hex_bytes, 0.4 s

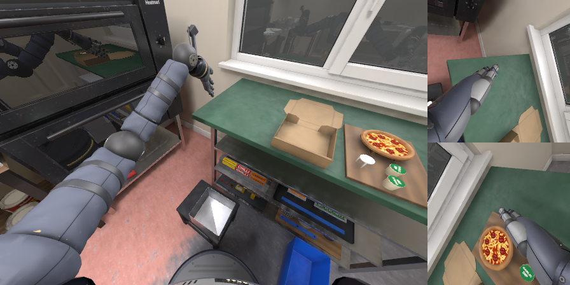R 689 300 302, -27 38 89, 83 55 1, 30, tips 55 104 75, 27 143 97, 5 154 102, -18 145 97, -40 123 85. L 53 241 605, 92 29 27, 40 -65 -65, 29, tips 56 -104 74, 27 -144 96, 4 -153 102, -18 -145 98, -39 -120 89. Base. Head 0 46. Camera 443, 0 72 70, 100 0 0

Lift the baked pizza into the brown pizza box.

84F6D7A4388B7907BDB1B8008008008008008008008008008008008008008008007F6804809800800800B1980080080080080080080080080080080080080080080080180072D800800
